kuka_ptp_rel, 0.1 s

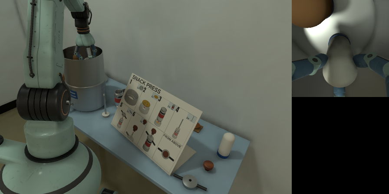R joints -15 15 100 -5 58 95, 444 108 285, -1 -4 -100, 21 -98 4, 41, tips 0 -28 145, 24 15 145, -27 14 146. Torso joints 245. Base. Camera -447 -391 727, 81 16 -56, 22 -97 4

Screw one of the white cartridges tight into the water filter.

PTP_REL {A1 -0.10, A2 0.00, A3 0.04, A4 -0.06, A5 -0.17, A6 12.76}
GRIP(26.3)
